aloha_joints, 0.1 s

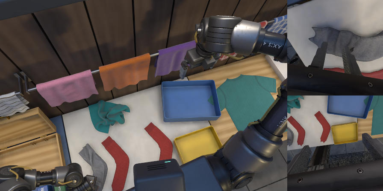R joints -21 142 46 116 -75 47 154, 413 -329 607, 0 0 -100, 0 -100 0, 110. L joints 59 36 -125 124 -53 -50 -134, 237 247 53, 1 -1 -100, 84 -54 1, 33. Torso joints 879. Camera 111 17 1284, 38 -17 -91, -39 -92 0
[1.036, 0.621, -2.185, 2.157, -0.932, -0.866, -2.334, 0.30, -0.371, 2.481, 0.800, 2.025, -1.302, 0.818, 2.683, 1.00, 0.879]

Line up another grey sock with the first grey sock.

[0.988, 0.674, -2.191, 2.163, -0.854, -0.922, -2.433, 0.27, -0.371, 2.481, 0.800, 2.025, -1.302, 0.818, 2.683, 1.00, 0.879]
